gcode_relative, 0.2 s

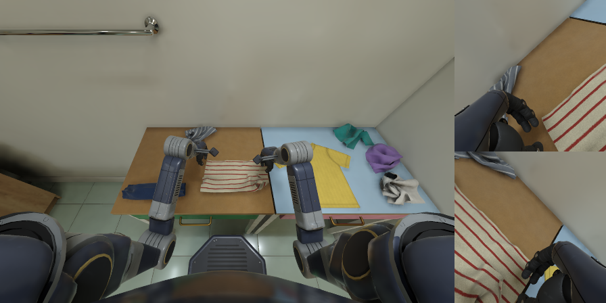R 435 -168 868, -14 -2 -99, 97 17 -14, 20, tips 15 29 124, 24 64 125, 6 64 125, -10 40 66, -21 39 60. L 473 113 864, -9 -2 -100, -99 14 8, 21, tips 15 -29 124, 24 -64 125, 7 -65 125, -10 -40 66, -21 -39 60. Base. Head 0 54. Camera 106 0 1448, 58 0 -82, 0 -100 0

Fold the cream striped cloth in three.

T1 G91 G1 X-0.1 Y-0.4 Z-0.5 A0.1 B0.2 C-0.1 S20.3
